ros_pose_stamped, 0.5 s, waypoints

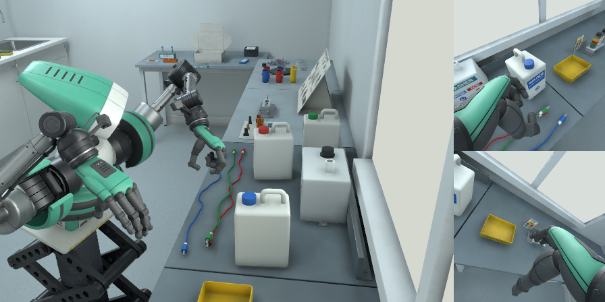R 478 -325 1130, 0 0 -100, 100 -1 0, 96, tips 15 -12 123, 21 106 124, 4 106 125, -13 107 122, -28 104 102. L 466 50 1050, -6 -45 -89, -100 3 5, 19, tips 17 -23 106, 17 -70 108, 7 -43 74, -10 -40 66, -21 -39 59. Base. Camera 974 -883 1600, -39 82 -41, 91 41 -2
right_pose: {position: {x: 0.4781, y: -0.3246, z: 1.1302}, orientation: {x: -0.710, y: -0.705, z: 0.000, w: 0.000}}
right_gripper: {position: 0.0960}
right_thumb: {thumb_x: 0.0150, thumb_y: -0.0120, thumb_z: 0.1231}
right_index: {index_x: 0.0211, index_y: 0.1056, index_z: 0.1242}
right_middle: {middle_x: 0.0040, middle_y: 0.1063, middle_z: 0.1253}
right_ring: {ring_x: -0.0125, ring_y: 0.1067, ring_z: 0.1216}
right_little: {little_x: -0.0281, little_y: 0.1044, little_z: 0.1022}
left_pose: {position: {x: 0.4663, y: 0.0496, z: 1.0500}, orientation: {x: 0.683, y: -0.692, z: 0.146, w: 0.184}}
left_gripper: {position: 0.0186}
left_thumb: {thumb_x: 0.0172, thumb_y: -0.0232, thumb_z: 0.1061}
left_index: {index_x: 0.0168, index_y: -0.0702, index_z: 0.1079}
left_middle: {middle_x: 0.0065, middle_y: -0.0434, middle_z: 0.0744}
left_ring: {ring_x: -0.0098, ring_y: -0.0402, ring_z: 0.0660}
left_little: {little_x: -0.0215, little_y: -0.0393, little_z: 0.0593}
base: {forward: 0.0000, left: 0.0000, turn_left: 0.000}

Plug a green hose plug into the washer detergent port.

right_pose: {position: {x: 0.4781, y: -0.3247, z: 1.1301}, orientation: {x: -0.710, y: -0.705, z: 0.000, w: 0.000}}
left_pose: {position: {x: 0.4750, y: 0.0124, z: 0.8983}, orientation: {x: 0.739, y: -0.631, z: 0.163, w: 0.170}}
left_gripper: {position: 0.0189}
left_index: {index_x: 0.0168, index_y: -0.0702, index_z: 0.1080}
left_middle: {middle_x: 0.0065, middle_y: -0.0434, middle_z: 0.0745}
left_ring: {ring_x: -0.0098, ring_y: -0.0399, ring_z: 0.0655}
left_little: {little_x: -0.0213, little_y: -0.0391, little_z: 0.0592}
base: {forward: -0.0001, left: -0.0002, turn_left: 0.000}
